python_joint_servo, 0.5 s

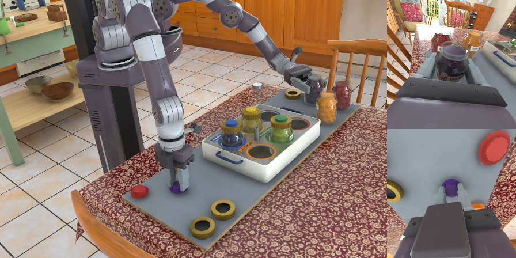R joints 41 45 31 78 0 26 61, 381 -467 36, 0 0 -100, -98 20 0, 31. L joints 15 69 52 25 -65 -63 -149, 663 163 77, 75 -63 -17, -64 -76 -1, 68. Torso joints 712. Base. Camera 796 -1200 660, -38 79 -48, 92 38 -10
right.servo_j([0.714, 0.792, 0.545, 1.355, 0.000, 0.452, 1.056])
right.gripper.move(0.031)
left.servo_j([0.263, 1.206, 0.906, 0.429, -1.141, -1.095, -2.600])
left.gripper.move(0.068)
torso.move(0.712)
base.move(0.000, 0.000, 0.000)

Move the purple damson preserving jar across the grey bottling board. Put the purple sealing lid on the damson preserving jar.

right.servo_j([0.687, 0.695, 0.557, 1.433, 0.000, 0.460, 0.988])
right.gripper.move(0.020)
left.servo_j([0.274, 1.039, 1.004, 0.509, -1.147, -1.104, -2.607])
left.gripper.move(0.058)
